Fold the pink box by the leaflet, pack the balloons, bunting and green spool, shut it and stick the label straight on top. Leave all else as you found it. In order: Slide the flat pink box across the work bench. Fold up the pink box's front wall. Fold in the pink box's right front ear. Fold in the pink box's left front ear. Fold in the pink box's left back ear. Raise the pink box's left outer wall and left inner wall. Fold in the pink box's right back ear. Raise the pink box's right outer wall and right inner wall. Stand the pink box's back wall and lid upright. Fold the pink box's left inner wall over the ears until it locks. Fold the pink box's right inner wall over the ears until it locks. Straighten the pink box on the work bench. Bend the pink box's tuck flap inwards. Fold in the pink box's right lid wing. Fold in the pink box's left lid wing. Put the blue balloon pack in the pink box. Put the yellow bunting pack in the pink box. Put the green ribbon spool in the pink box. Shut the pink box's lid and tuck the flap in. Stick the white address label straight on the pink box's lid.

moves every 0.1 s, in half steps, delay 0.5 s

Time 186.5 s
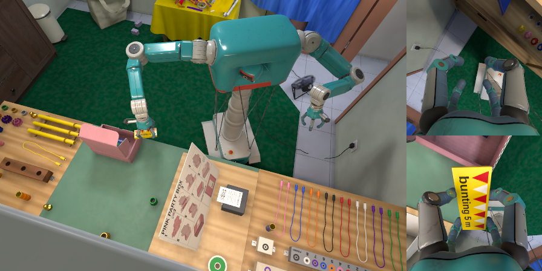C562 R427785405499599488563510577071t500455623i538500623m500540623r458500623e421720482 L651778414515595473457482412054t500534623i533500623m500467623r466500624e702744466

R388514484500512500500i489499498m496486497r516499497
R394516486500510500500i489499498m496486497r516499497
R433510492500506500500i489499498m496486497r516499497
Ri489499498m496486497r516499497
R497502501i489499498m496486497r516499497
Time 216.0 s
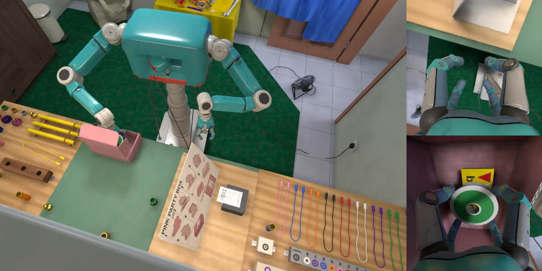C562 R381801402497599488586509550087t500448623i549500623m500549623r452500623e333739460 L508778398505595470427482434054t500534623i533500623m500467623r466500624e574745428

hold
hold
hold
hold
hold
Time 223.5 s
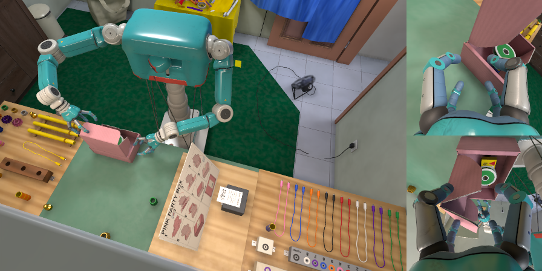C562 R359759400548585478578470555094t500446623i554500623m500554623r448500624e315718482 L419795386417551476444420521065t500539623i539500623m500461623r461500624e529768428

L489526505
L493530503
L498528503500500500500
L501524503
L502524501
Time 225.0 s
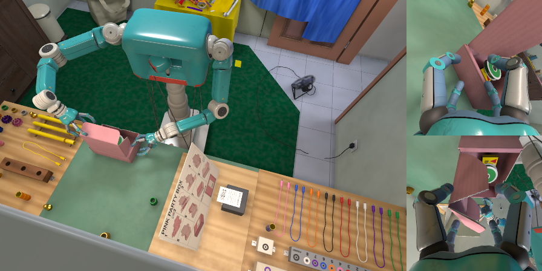C562 R358758397550585482577466554094t500446623i554500623m500554623r447500624e317719478 L415795387412537470465407489066t500540623i539500623m500461623r462500623e525777439

R501482506513500494500
R502466508525500488500
R499476497532500485500 Lr495500502
R495498485533500483500 Lr494500502
R494512477533502483500
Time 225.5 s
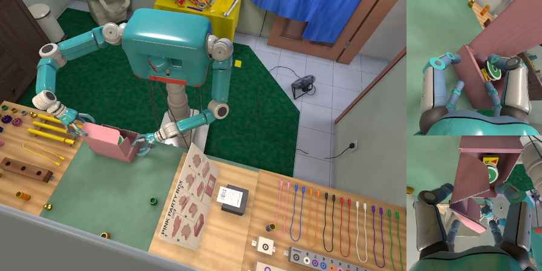C562 R358758397550585482577466554094t500446623i554500623m500554623r447500624e317720478 L415795387412537470465407489066t500540623i539500623m500461623r461500623e525777439

R493522474531502482500
R494524477531502482500
R495524485531504482500
R499522497530504484500 L497522501497508493500
R502522508530504484500 L494522501497514493500r494500502
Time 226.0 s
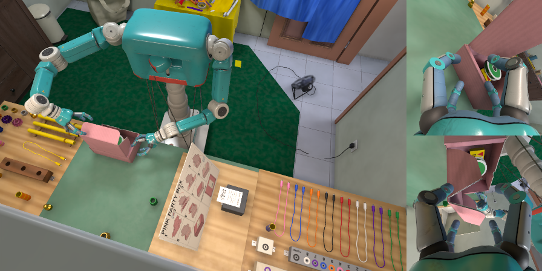C562 R358753397558582500573448545094t500446623i554500623m500554623r447500624e321719469 L415795387412537470465407489066t500540623i539500623m500461623r461500623e525777439

R503522514528506483500 L496522499497518493500
R503522517524506485500 L496522499497518493500r492500502
R504520519510506488500 L494522498497518493500
R506518520497508491500 L494522498496518492500r491500501e493468467
R505518525490508493500 L496524499494516494500e490474475
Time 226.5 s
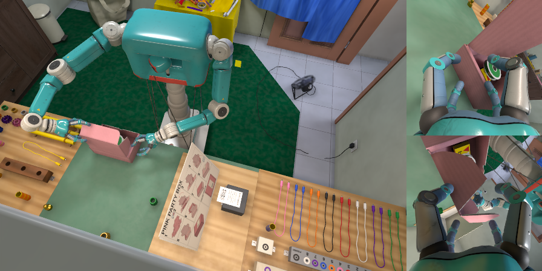C562 R357758393570568520564427524094t500446623i554500623m500554623r447500624e333722453 L415795387411537472465407490066t500540623i539500623m500461623r462500623e525776437

R507518526486506496500t500501500 L494522501496516495500r490500501e487482484
R506516523481506500500 Le488492492
R506516520480504501500m500498500
R506516520479502503500 L499522504
R505518518479502503500 Lr490500502
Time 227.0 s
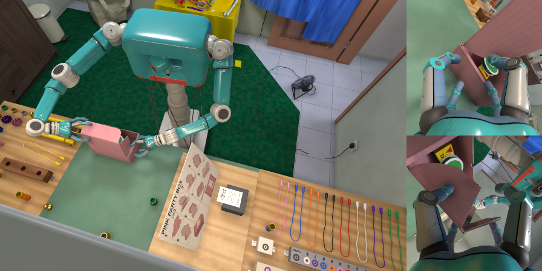C562 R359762397579555525555417510095t500446623i554500623m500554623r447500624e333728454 L414795386408538486463407495065t500539623i539500623m500461623r462500623e526767426

R503518517478502505500m500498500r501500499
R503518517480500506500
R503518517480498506500m500498500
R502520516480500506500r502500500
R502522516478500507500t500500501m500498501r503500501 Lr490500502
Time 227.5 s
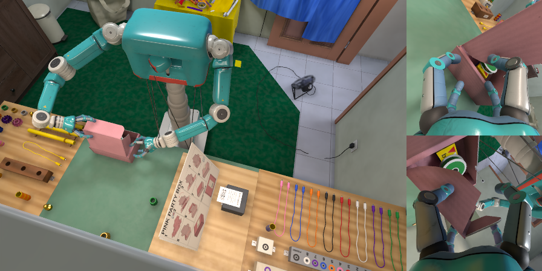C562 R361766403581558512555419521094t500447623i554500623m500555623r446500623e324731469 L413795386408537492463407498065t500539623i539500623m500461623r461500623e525764424

R501522513478500507500 L500522507496498495500r490500501
R502522511480500506500m500497501 L503522507496494495500
R502520511480500506500t500499500r503500501 Lr489500501
R500514507r503500500 L501522506496498495500
R499508502496500502500t500499499m500497500r504500500
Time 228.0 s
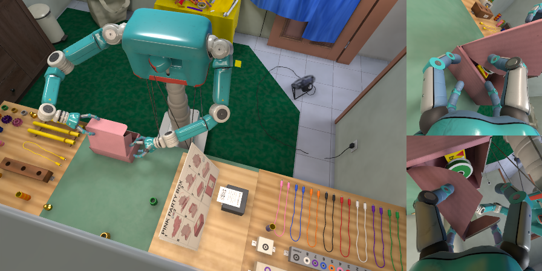C562 R362770407578562500558427536094t500447623i554500623m500554623r445500622e319732480 L413795386408537492463407497065t500540623i539500623m500461623r461500623e525764424

hold
hold
hold
hold
R501512503492498504500r504500501
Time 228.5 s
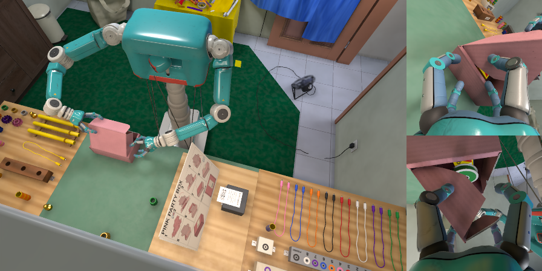C562 R363775410575565488561437548094t500446624i554500623m500554624r445500623e316733488 L413795386408537489463407496065t500540623i539500623m500461623r461500623e526764424

R498520506485498512500 L501522506496500495500r488500502
R498524506485500516500t500501500 L503524507494492494500
R498522503487500520500m500497500 L504524508496486495500
R497522501490500522500 L505524511497484493500r489500501e506522520
R496520499495500523500 L505524511497482493500e501534534
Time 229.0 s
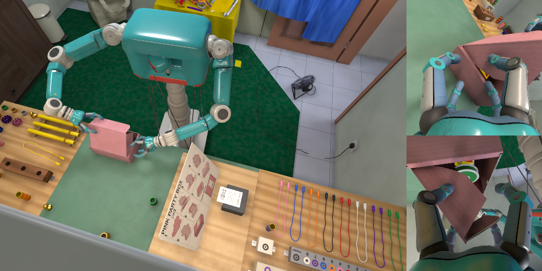C562 R363775410575565488562438548094t500446623i554500623m500554623r446500623e316733488 L413795386408537489463407496066t500540623i539500623m500461623r461500623e526764424

R494518498496502524500 L503524509496482495500e494544549
R494518498498502525500 L506524506496482495500
R495516497500502526500m500496500 L505522503497488493500r488500501
R495516497500504526500r503500500 Lr488500501
R497518498500504526500m500495500
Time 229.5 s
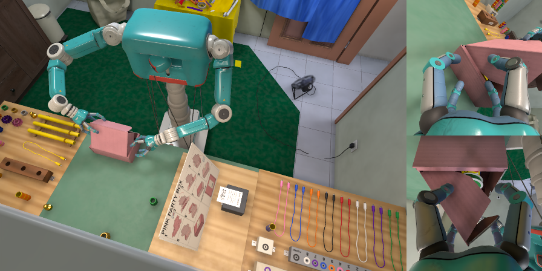C562 R362779411565573480569455556094t500447623i554500623m500554623r446500623e315731493 L414795386409537481463407493066t500540623i539500623m500461623r461500623e528766425

R497516498498504525500
R497516501498504525500m500494500
R497516501496504524500m500494501r502500500 Lr490500501
R496512499497504515500
R497508498m500494501
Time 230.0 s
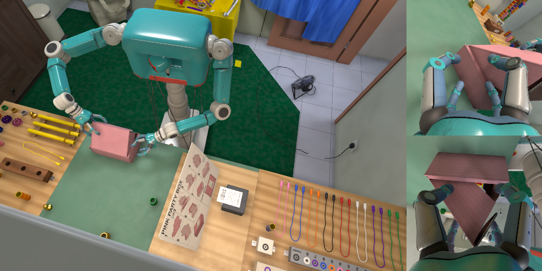C562 R361783410547585476578473556095t500447623i554500623m500555623r447500623e314728492 L415795387412537470465407489066t500540623i539500623m500461623r459500623e527773434

R497506498501502503500m500493501
Lr491500501
Rr501500500
Rr501500501
R496510499500502507500
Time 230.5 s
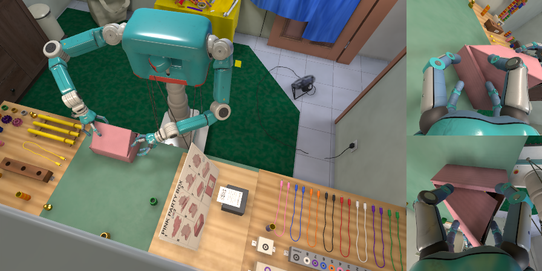C562 R361786411529591472583490555095t500447623i554500623m500555623r447500623e314726490 L415795387412537470465407489066t500540623i539500623m500461623r459500623e527773434

R498518503496504517500
R498522506491506525500
R499526509488508526500m500493501 Lr492500501
R501522510492506519500r502500500
R501512510504504508500
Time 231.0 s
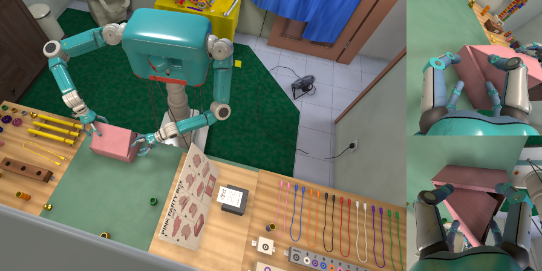C562 R361786411529592472583491555094t500447623i554500623m500554623r447500623e314726490 L415795387412537470465407489066t500540623i539500623m500461623r459500623e527773434

R501506510517502499500 L503514502
R502504511523500494500m500494500r506500500 L506496502r492500501
R503504514526500493500r507500501 L514482500
R505504515528500494500r509500501 L530476494r498500500
R506510516528500494500r511500501 L543480490r505500499
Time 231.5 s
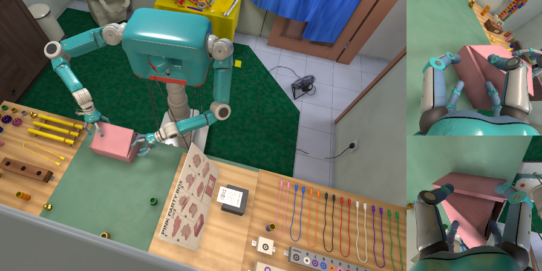C562 R361790413512592463585510551093t500447623i554500623m500554623r444500623e314728491 L415795387412537470465407489066t500540623i539500623m500461623r460500623e527773434

R506514516529500493500m500497499r512500501 L544484488r507500499
R506522516526498493500r514500501 L535486490r506500499
R504528512519498496500r514500501 L519494496
R501528510516500498500m500498500r515500502 Lr502500500
R498522506m500499500r513500501
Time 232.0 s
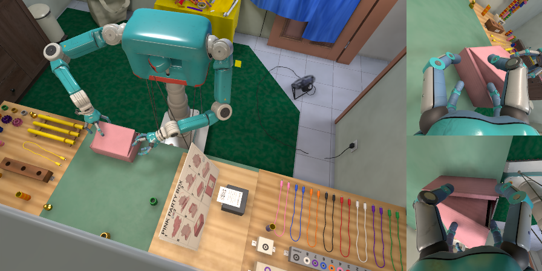C562 R362790416515597480586497551091t500447623i554500623m500552624r440500622e315727487 L419792386413539470462408489066t500540623i539500623m500461623r453500624e530773434

R501514503m500503500r509500501
R499516504m500504500r507500501
R499518504r506500501
Rr505500501
R498508506r504500502
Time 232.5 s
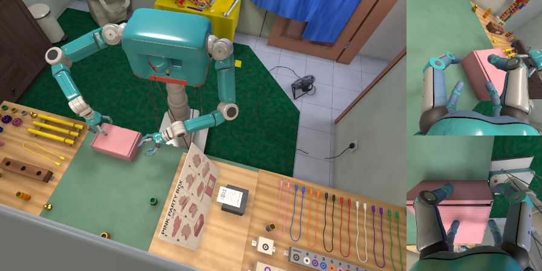C562 R363794419520598498585484550089t500447623i554500623m500550623r448500623e317730483 L426789384413539470462408490066t500540623i539500623m500461623r459500623e537771433

R498490506r503500502
R499474502r503500502
R501460498r499500500
R502466501r495500499
R500482500
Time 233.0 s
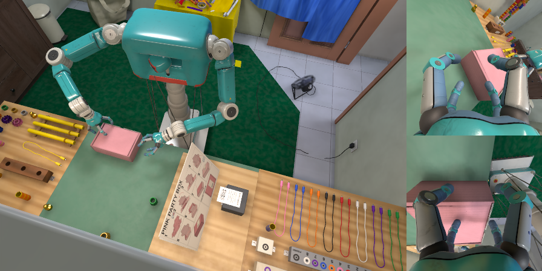C562 R363795419520598497585484550093t500447623i554500623m500553623r450500623e317730483 L426789384413539470462408490066t500540623i539500623m500461623r460500623e537771433

Rr496500499
hold
hold
hold
hold
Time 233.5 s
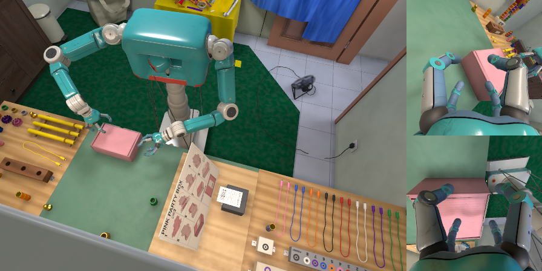C562 R363788419519598499585483550093t500447623i554500623m500553623r451500624e316727482 L426789384413539470462408490066t500540623i539500623m500461623r460500623e537771432

R501502503
R502502504
hold
hold
R492490487499500502500t500504500i496500500m500496500r503500500 L517498504504504508500t500497500i497500500m500504500r503500500
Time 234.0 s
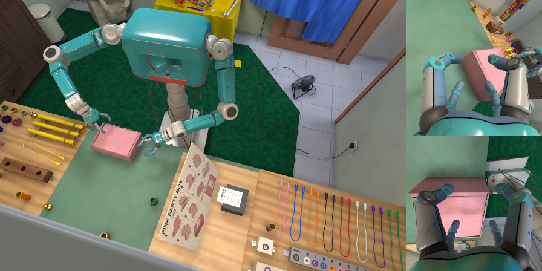C562 R362787419519598500585483549093t500447623i554500623m500553623r447500623e316727482 L426789384413539470462408490066t500540623i539500623m500461623r460500623e537771432

R484480473498500503500t500513500i488500500m500488500r511500500 L532492506506508516500t500495500i495500500m500505500r510500500e553468475
R483476467498500503500i488500500m500488500r512500500 L541490507507510519500t500495500m500505500r505500500e565450463
R482478469498500503500i488500500m500488500r512500500 L539492509508512520500t500495500i495500500m500506500r505500500
R480476468497502505500t500504500i488500500m500488500r512500500 L545490508507506522500t500495500i495500500m500506500r504500500e557440468
R481474466t500509500i488500500m500488500r512500500 L554490505506496520500t500497500i497500500m500502500r502500500e552496520
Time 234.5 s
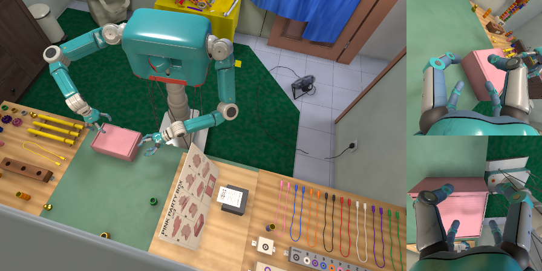C562 R363787419519598500585483549093t500447623i554500623m500553623r447500623e316727482 L426789384413539470462408490066t500540623i539500623m500461623r460500623e537771433

R481472466498502503500t500511500i488500500m500488500r512500500 L557488511506492520500t500493498i489500497m500511497r512500497e543550569
R481474466498504503500t500512500i490500500m500490500r508500500 L558486514503492521500t500499500i499500500m500502500r501500500e535566590
R485482476t500505500i495500500m500495500r506500500 L574480515499484523500t500493498i490500497m500511497r511500497e546552597
Rt500505500i496500500m500496500r504500500 L595474519498472525500t500501501i502500501m500497501r497500501
Ri495500499m500496499r505500499 L606472521497462522500
